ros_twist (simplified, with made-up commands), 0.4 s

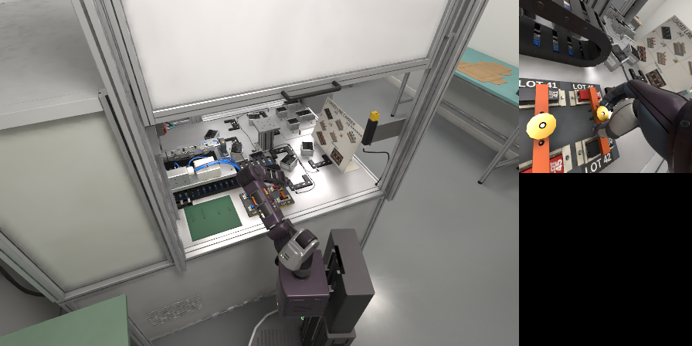R 54 -634 61, 1 1 -100, -41 -91 -1, 33, tips 13 17 105, 20 62 105, 5 62 105, -9 34 54, -18 33 50. Base. Camera 200 480 1252, -2 -72 -69, -100 3 0

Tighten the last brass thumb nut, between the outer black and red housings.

twist: {linear: {x: 0.001, y: -0.003, z: 0.002}, angular: {x: -0.02, y: 0.02, z: 1.34}}
gripper: {position: 0.033}
thumb: {thumb_x: 0.000, thumb_y: 0.000, thumb_z: 0.000}
index: {index_x: 0.000, index_y: 0.000, index_z: 0.000}
middle: {middle_x: 0.000, middle_y: 0.000, middle_z: 0.000}
ring: {ring_x: 0.000, ring_y: 0.000, ring_z: 0.000}
little: {little_x: 0.000, little_y: 0.000, little_z: 0.000}
cmd_vel: {linear: {x: 0.000, y: 0.000}, angular: {z: 0.000}}
